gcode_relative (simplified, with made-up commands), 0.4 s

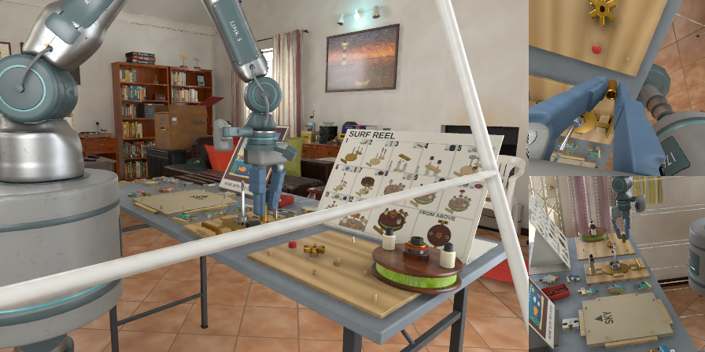R 426 -210 899, 0 0 -100, -100 -9 0, 16. Base. Camera -56 -884 1111, 58 80 -16, 81 -59 1

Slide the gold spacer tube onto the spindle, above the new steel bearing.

G91 G1 X24.8 Y78.1 Z46.5 A0.0 B0.0 C0.0 S9.8
